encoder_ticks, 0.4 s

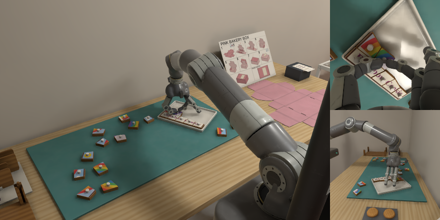R joints 3 65 -29 52 3 75 62, 786 -218 41, 5 -10 -99, -31 -95 8, 5, tips 0 -17 158, 30 99 175, 0 12 160, -30 102 174. Torso joints 769. Base. Camera -216 596 806, 70 -51 -51, -59 -81 0
2080,2789,1721,2636,2079,2898,2756,5,0,-17,158,30,99,175,0,12,160,-30,102,174,769,0,0,2048

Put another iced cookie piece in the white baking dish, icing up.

2068,2757,1723,2656,2071,2907,2741,21,0,-24,158,30,117,164,0,21,160,-30,117,164,769,0,0,2048
